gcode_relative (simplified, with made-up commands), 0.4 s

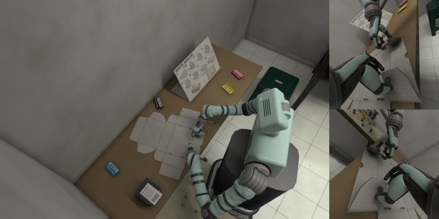R 398 -65 37, 5 11 -99, 45 89 12, 13, tips 16 21 91, 14 58 92, 5 37 63. L 394 64 36, 6 -11 -99, -49 86 -12, 13, tips 15 -22 91, 14 -58 91, 5 -37 63. Base. Camera 260 633 1542, 24 -46 -86, -93 -36 -6

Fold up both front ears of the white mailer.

T1 G91 G1 X-0.6 Y2.8 Z-26.5 A0.0 B0.0 C0.0 S15.0
T1 M100 (thumb) -1.3 -1.1 -0.2
T2 G91 G1 X-0.2 Y-2.4 Z-26.3 A0.0 B0.0 C0.0 S15.0
T2 M100 (thumb) 0.1 1.3 -0.5
